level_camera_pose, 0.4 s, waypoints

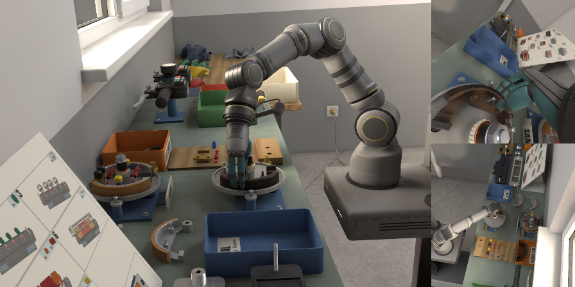R 29 399 889, 0 100 0, -30 0 -95, 16, tips 13 25 105, 20 54 106, 5 54 105. Base. Camera 463, -2 34 94, 100 5 0
R507600472500600500470500405016t500500500i500500500m500500500 B500500500

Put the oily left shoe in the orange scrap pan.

R507600472500600500470500405000t500506500i500494500m500494500
